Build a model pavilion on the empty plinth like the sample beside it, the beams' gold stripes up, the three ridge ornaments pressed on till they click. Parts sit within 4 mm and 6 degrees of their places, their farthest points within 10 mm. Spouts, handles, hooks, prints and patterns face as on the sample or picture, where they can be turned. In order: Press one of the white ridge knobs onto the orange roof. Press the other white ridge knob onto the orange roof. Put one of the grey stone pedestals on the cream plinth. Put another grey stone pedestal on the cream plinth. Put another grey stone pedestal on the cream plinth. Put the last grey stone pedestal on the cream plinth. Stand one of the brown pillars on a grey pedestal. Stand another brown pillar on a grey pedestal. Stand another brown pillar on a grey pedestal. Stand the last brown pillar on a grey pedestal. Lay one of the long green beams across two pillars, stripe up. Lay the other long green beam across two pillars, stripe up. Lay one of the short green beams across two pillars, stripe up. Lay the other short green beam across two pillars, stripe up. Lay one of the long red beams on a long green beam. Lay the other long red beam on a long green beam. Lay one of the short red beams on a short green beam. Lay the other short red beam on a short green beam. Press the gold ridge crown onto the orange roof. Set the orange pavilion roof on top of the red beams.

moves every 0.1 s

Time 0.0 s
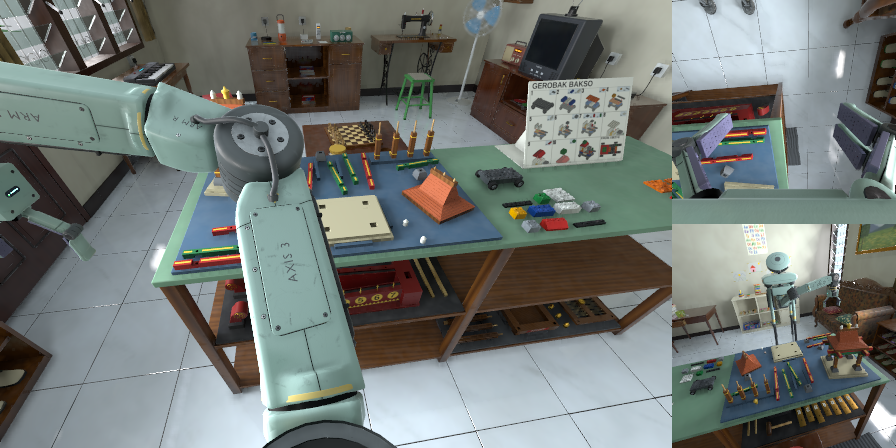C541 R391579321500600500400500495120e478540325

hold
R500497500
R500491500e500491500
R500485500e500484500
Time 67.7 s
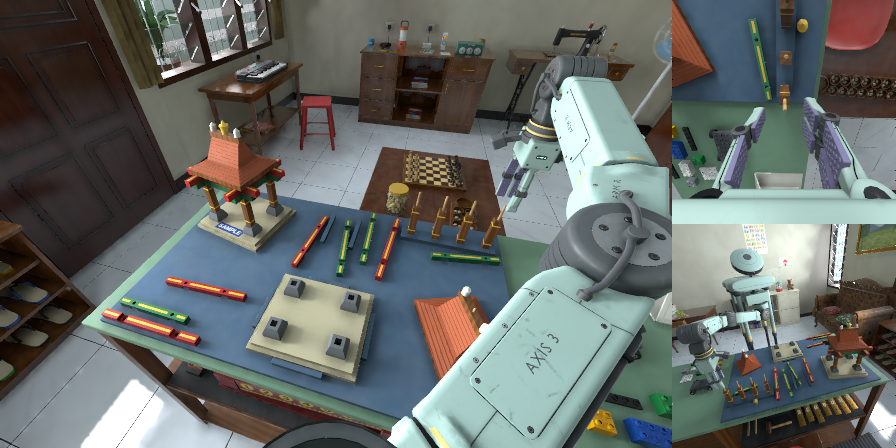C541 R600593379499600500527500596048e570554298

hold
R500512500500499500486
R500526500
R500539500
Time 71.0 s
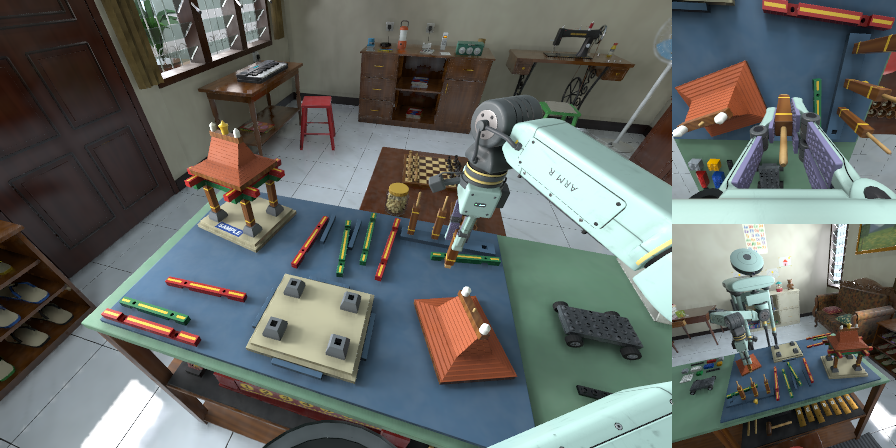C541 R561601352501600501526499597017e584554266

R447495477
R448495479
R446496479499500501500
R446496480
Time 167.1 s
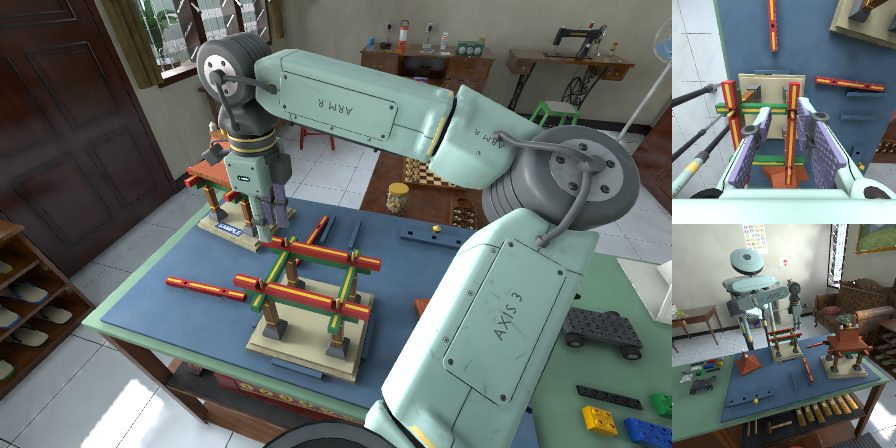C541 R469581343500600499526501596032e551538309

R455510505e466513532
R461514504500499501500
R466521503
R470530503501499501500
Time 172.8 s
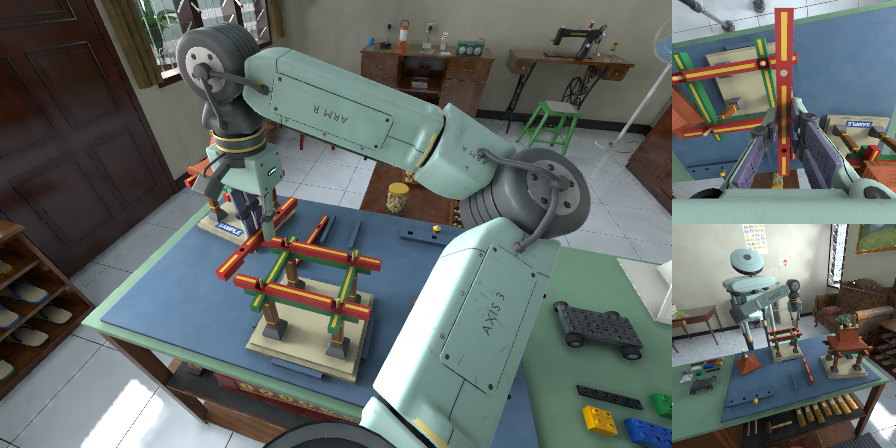C541 R470578336499600501409499541015e552547313

R514508486499485499500e515502489
R510515490499489500500e512509494
R505518494499493500500e510505494
R502512497e505499495
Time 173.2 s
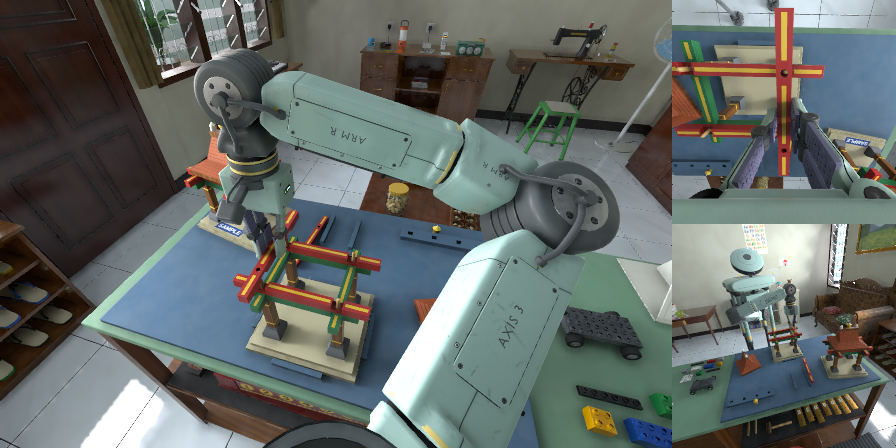C541 R474584332500600499404500527015e557548309

hold
hold
R500500501
hold
hold
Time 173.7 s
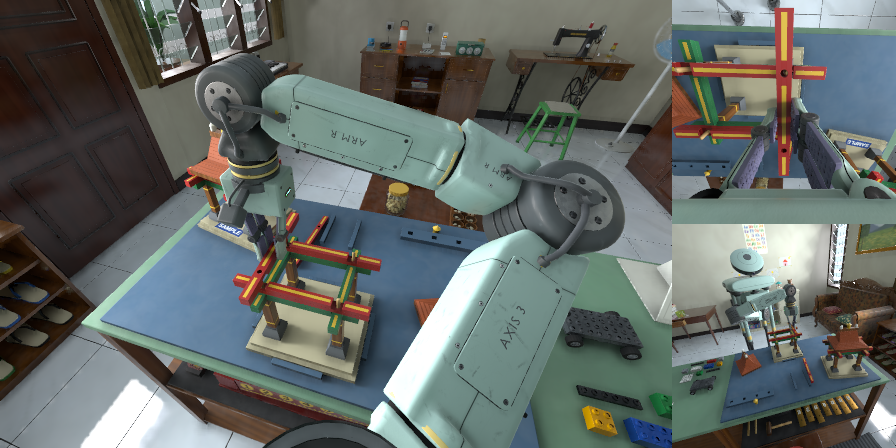C541 R474585332500600500404500527015e557548309

R499506501500501501500
R498512502500503501500
R499513502
R500511501
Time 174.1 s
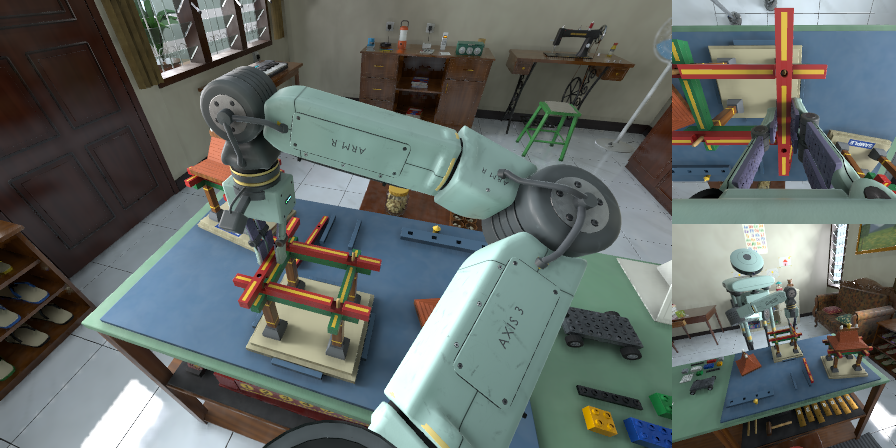C541 R474588333499600499404500530015e558550309

R500511500
R500512500
R500514500
R500513500
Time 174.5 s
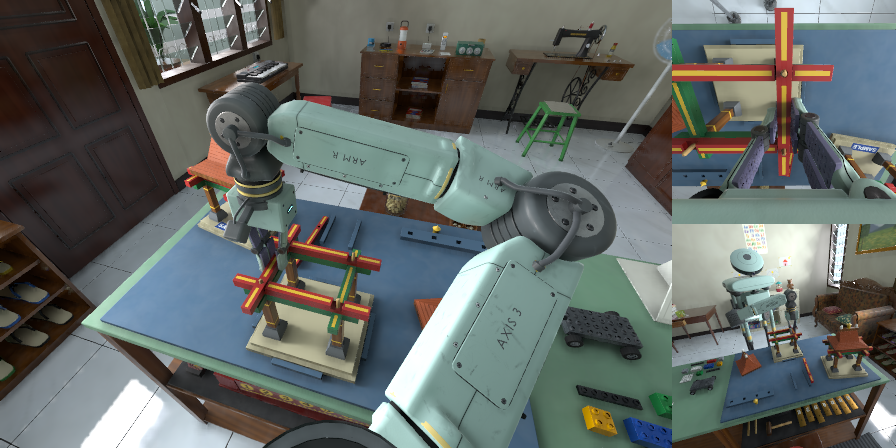C541 R474593333499600499404499529015e559552309

R500509500
hold
R500506500
R500503500
hold
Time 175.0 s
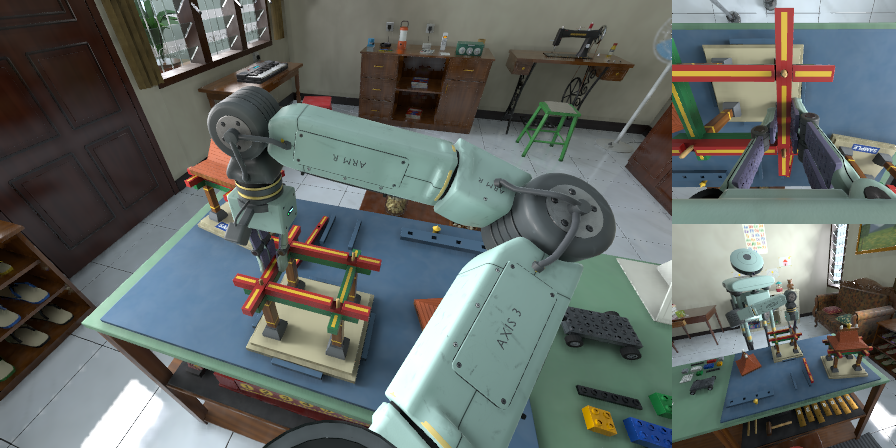C541 R474593333499600499404499529015e559552309

hold
R500503500501500500517
hold
hold
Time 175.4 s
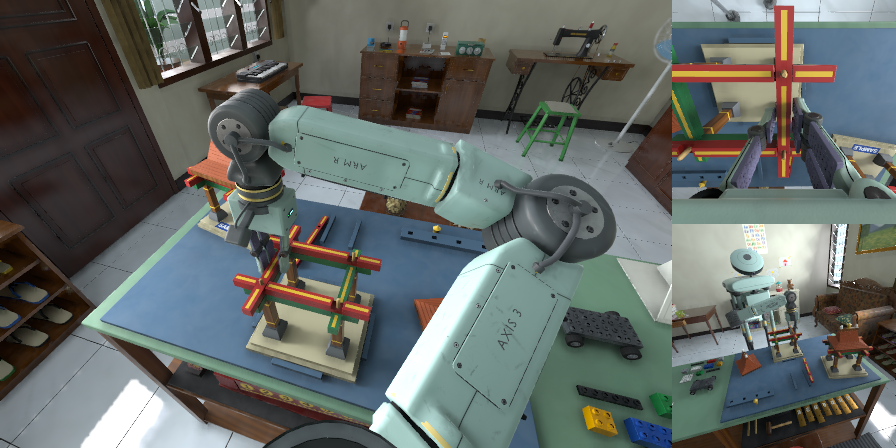C541 R474594333499600500404499529025e559553309

hold
hold
hold
R500498500
R500489500
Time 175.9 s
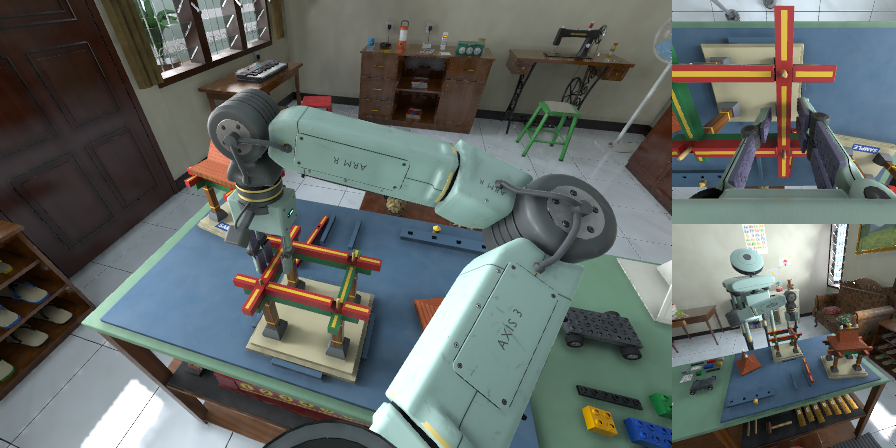C541 R474594333499600500404499529032e559552309

R500479502
R497474509
R493475518
R491482529500501499500
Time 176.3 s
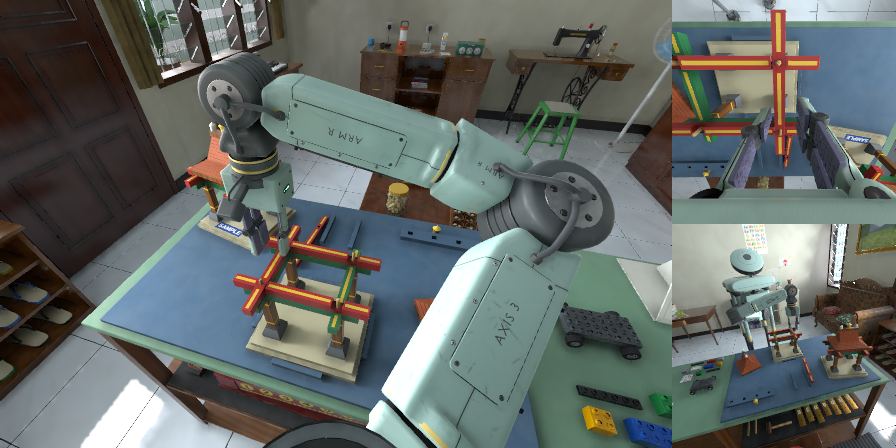C541 R472584337499600500404499529032e555548310

R490491537500502499500
R493499541500502500500
R496505540
R500512539501501500500
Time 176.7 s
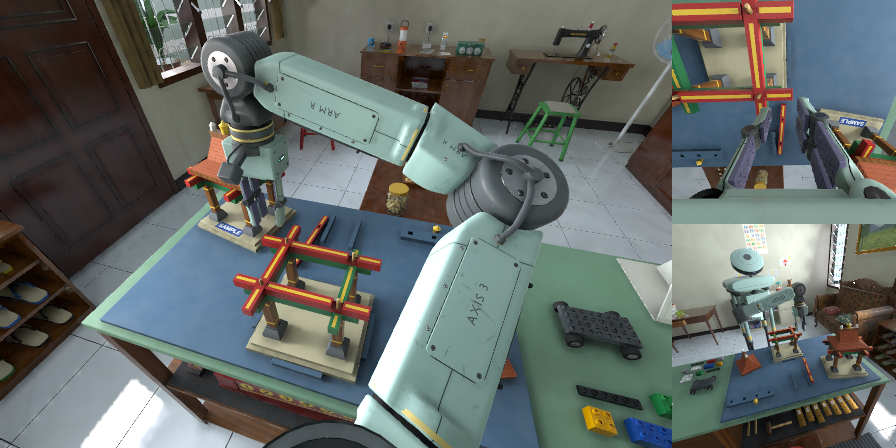C541 R469582353499600499405500532032e547548316

R503519538501502500500
R507529534
R509538531501501500500
R512542530501501500500
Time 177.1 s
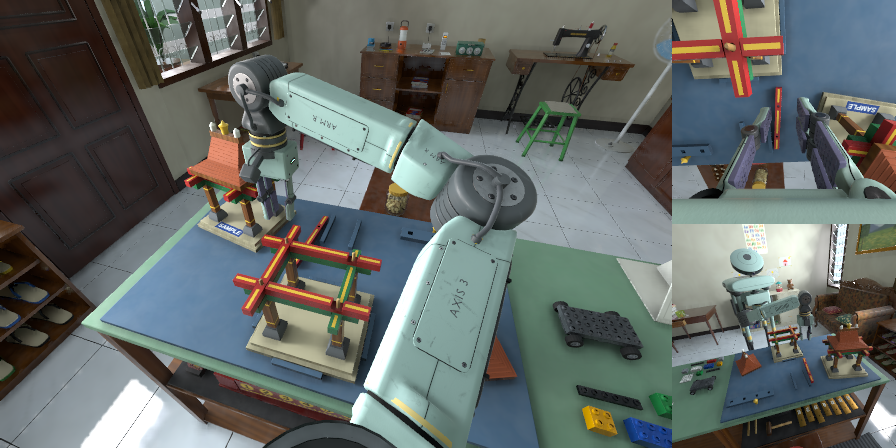C541 R472593368500600499406500534032e545554320

R514543529501501500500
R516543528501501500500
R518543527501501500500
R518541524501502500500
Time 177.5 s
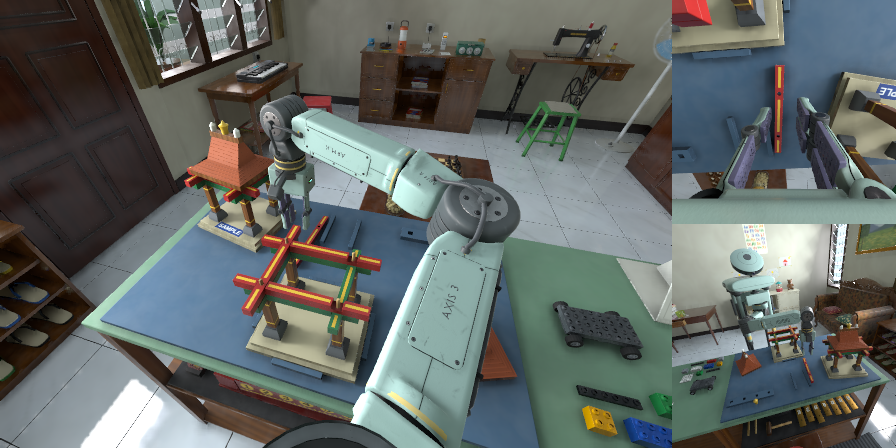C541 R478612380500600499406500535032e546564322

R516539520
R510533512
R504526505
R501514500
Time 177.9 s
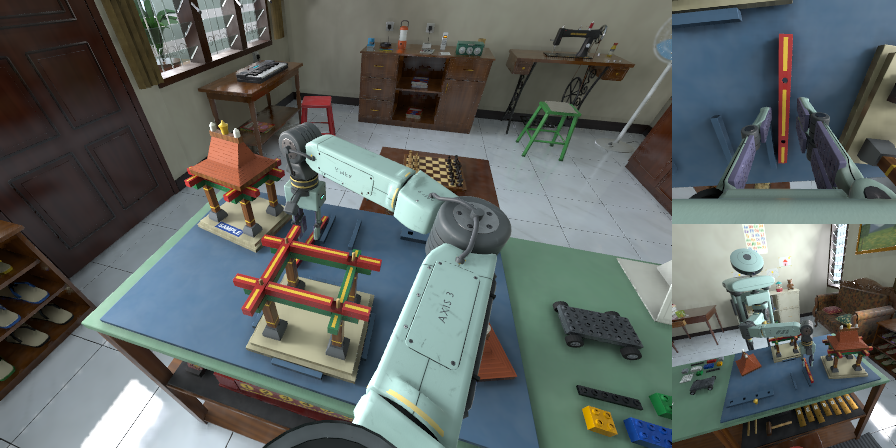C541 R483626386500600500407500537032e547571323

R500504499
hold
hold
R501506500
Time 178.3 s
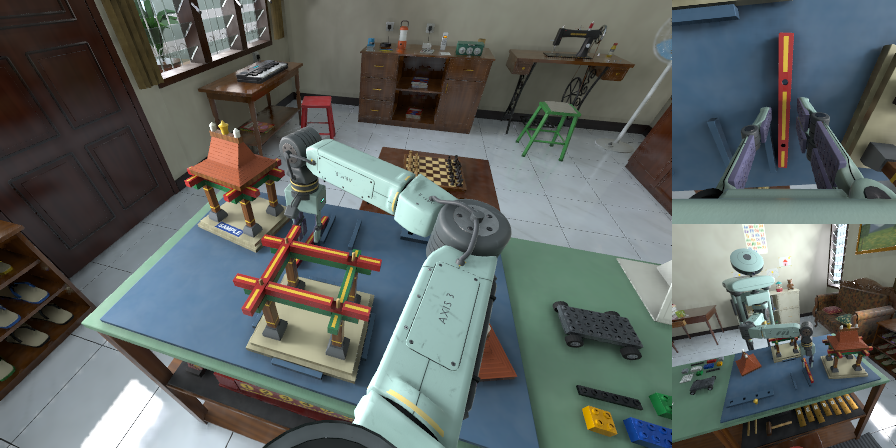C541 R483627386500600500407500536032e548571323

R501513500
R500515500
R500512500
R500507499
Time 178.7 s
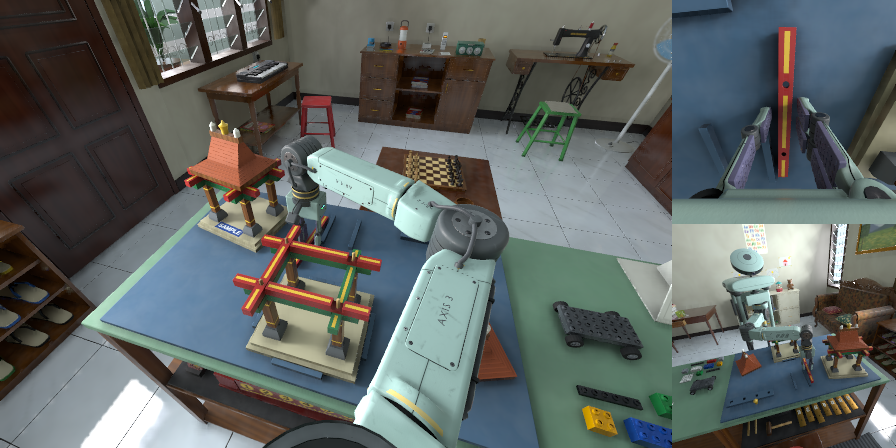C541 R483632386500600500407500536032e548574323

hold
hold
hold
R500500500500500500468
hold
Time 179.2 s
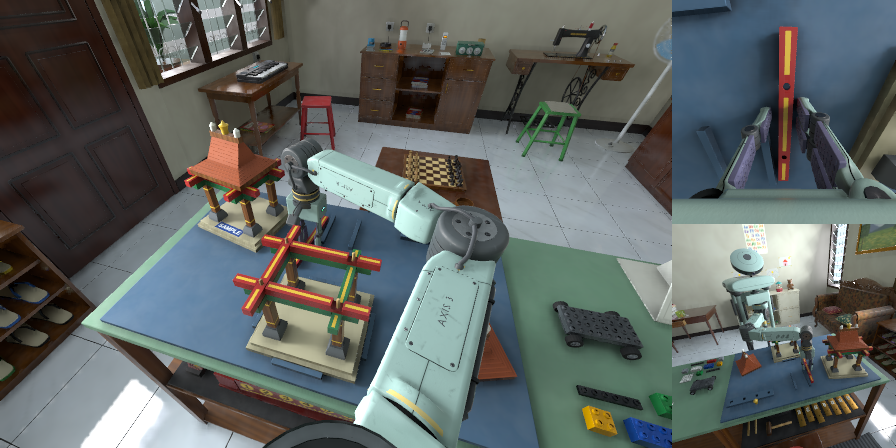C541 R483633385500600500407500537031e548574322

hold
hold
hold
hold
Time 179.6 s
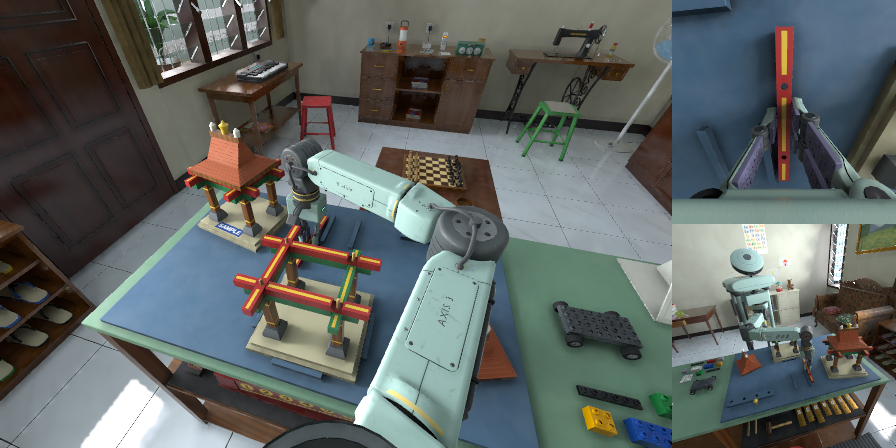C541 R483633385500600500407500537016e548574322

hold
hold
R500494500
R501483500
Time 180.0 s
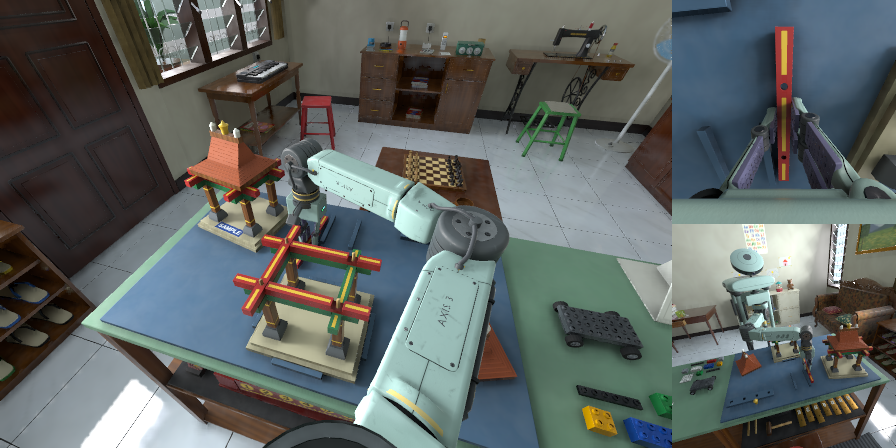C541 R483632385500600500407500537015e548574322

R506472497
R515465492499499500500
R523460487
R526457484500499500500
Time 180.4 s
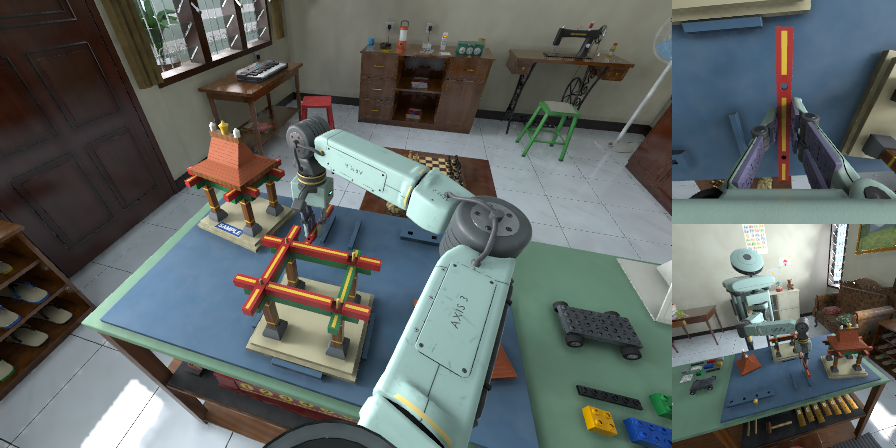C541 R489618382500600500407500536015e552567319

R527454482500499500500
R526455480499499500500
R525455479499499500500e516465474
R524454477499499500500e514462472
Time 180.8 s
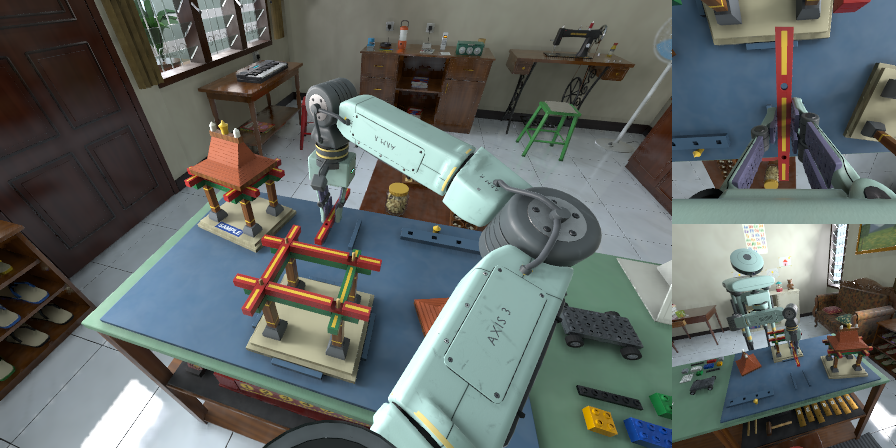C541 R500599374499600500406499534015e561555309

R521458475499498500500
R519465474
R517473469499499500500
R516481460499499500500
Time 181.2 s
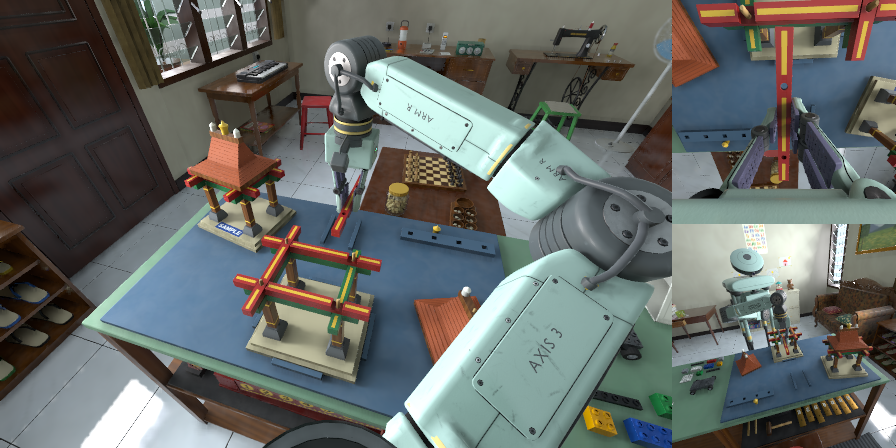C541 R508583362499600500405499532015e567547297

R512488453499498500500
R506492448499498500500
R498495444499498500500
R491496445499498500500e512496472
